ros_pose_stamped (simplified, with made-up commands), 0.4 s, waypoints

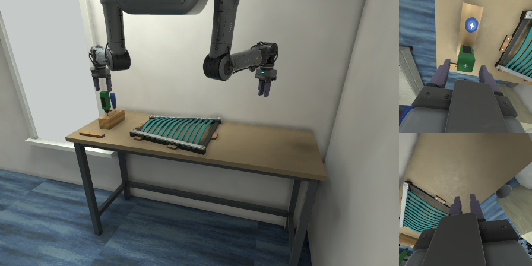R 301 -391 286, 0 0 -100, -61 -79 0, 23. L 280 534 240, -1 1 -100, 2 -100 -1, 70. Base. Camera -971 -414 641, 87 25 -42, 27 -96 0
right_pose: {position: {x: 0.3013, y: -0.3912, z: 0.2862}, orientation: {x: -0.946, y: 0.325, z: -0.001, w: 0.001}}
right_gripper: {position: 0.0235}
left_pose: {position: {x: 0.2800, y: 0.5343, z: 0.2401}, orientation: {x: -1.000, y: -0.011, z: 0.003, w: 0.003}}
left_gripper: {position: 0.0701}
base: {forward: 0.0000, left: 0.0000, turn_left: 0.000}

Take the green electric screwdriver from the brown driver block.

right_pose: {position: {x: 0.3011, y: -0.3915, z: 0.2863}, orientation: {x: -0.946, y: 0.324, z: -0.002, w: 0.001}}
left_pose: {position: {x: 0.2811, y: 0.5341, z: 0.1665}, orientation: {x: -1.000, y: 0.000, z: 0.003, w: 0.003}}
base: {forward: -0.0001, left: -0.0001, turn_left: 0.000}
